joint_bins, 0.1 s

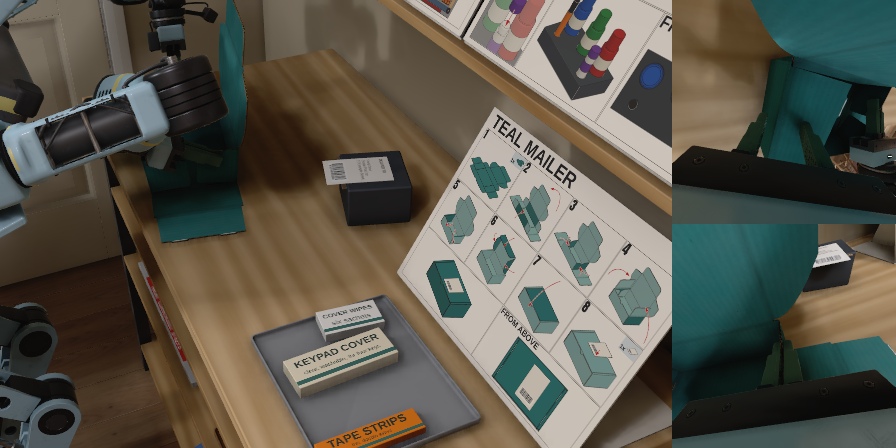R joints 142 17 -119 134 -141 103 -46, 494 -104 880, 87 -19 -46, -22 -98 -1, 2. L joints 130 43 -88 102 -69 78 -134, 508 127 911, -7 -37 -92, -21 -90 38, 46. Torso joints 306. Base. Camera 108 -1347 1667, 37 72 -59, 89 -45 0

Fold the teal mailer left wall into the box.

128 128 128 128 128 128 128 0 131 122 122 132 115 128 138 107 128 128 128 128
